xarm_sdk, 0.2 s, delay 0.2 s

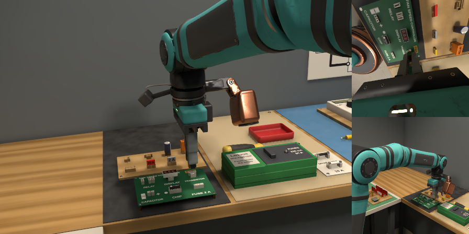R 713 -148 56, 0 0 -100, 94 -35 0, 9. Camera 126 219 391, 82 -47 -33, -51 -86 -6
arm.set_servo_cartesian([712.5, -148.1, 56.3, -179.9, 0.2, 69.8])
arm.set_gripper_position(68)

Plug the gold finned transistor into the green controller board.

arm.set_servo_cartesian([712.9, -147.5, 52.5, -179.9, 0.1, 69.8])
arm.set_gripper_position(3)
